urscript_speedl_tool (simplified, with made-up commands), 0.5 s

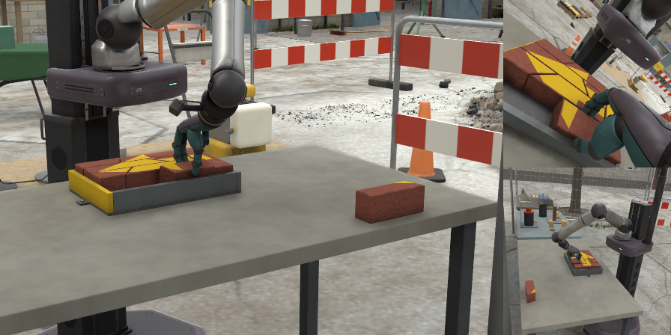R -139 464 1803, -8 99 12, -53 -15 83, 42, tips 15 18 125, 24 75 126, 7 75 125, -10 43 56, -22 42 51. Base. Camera 1340, 0 25 97, 100 0 0

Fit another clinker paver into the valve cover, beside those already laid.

speedl(in_tool([0.000, -0.007, -0.001, 0.00, 0.00, 0.00]), a=5)
rq_move(105)
set_thumb([-0.006, -0.071, 0.014])
set_index([0.001, 0.044, 0.006])
set_middle([0.001, 0.042, 0.009])
set_ring([0.000, -0.005, 0.008])
set_little([-0.001, -0.004, 0.008])
set_base([0.000, 0.000, 0.000])
